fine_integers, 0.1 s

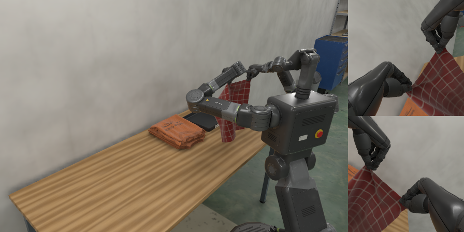R 487 -81 455, 43 10 -90, 84 33 43, 0, tips 14 48 123, 23 48 125, 3 51 126, -13 47 121, -28 49 109. L 488 69 453, 42 -10 -90, -84 34 -43, 0, tips 16 -43 125, 22 -53 127, 4 -50 126, -13 -47 121, -28 -49 109. Base. Camera -863 1044 992, 82 -37 -43, -40 -92 2
48743,-8091,45537,15981,22965,4780,0,1412,4777,12347,2348,4787,12489,269,5145,12649,-1252,4699,12112,-2792,4870,10934,48829,6883,45348,-15898,23155,-4741,0,1634,-4278,12538,2247,-5322,12653,387,-4977,12567,-1255,-4685,12146,-2780,-4888,10904,0,0,0

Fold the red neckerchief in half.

48722,-8239,45523,15986,22968,4795,55,1703,6219,11748,2010,3754,12115,421,4354,12254,-1250,4784,12109,-2784,4867,10934,48807,6752,45354,-15895,23147,-4713,0,1701,-6368,11727,2003,-3832,12057,452,-4395,12272,-1250,-4703,12114,-2771,-4884,10905,-1553,-2299,1186
